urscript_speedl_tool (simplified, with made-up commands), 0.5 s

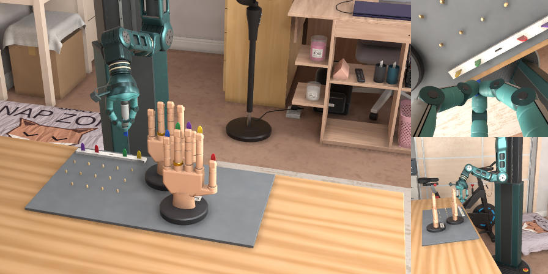R -227 827 1584, 0 100 0, -27 0 96, 0, tips 0 -9 152, 6 4 152, -7 4 152. Base. Camera 1792, 0 48 88, 100 -1 0

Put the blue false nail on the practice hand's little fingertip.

speedl(in_tool([-0.120, -0.097, -0.173, 0.00, 0.01, 0.02]), a=5)
rq_move(255)
set_thumb([0.000, 0.000, 0.000])
set_index([0.000, 0.000, 0.000])
set_middle([0.000, 0.000, 0.000])
set_base([0.000, 0.000, 0.000])
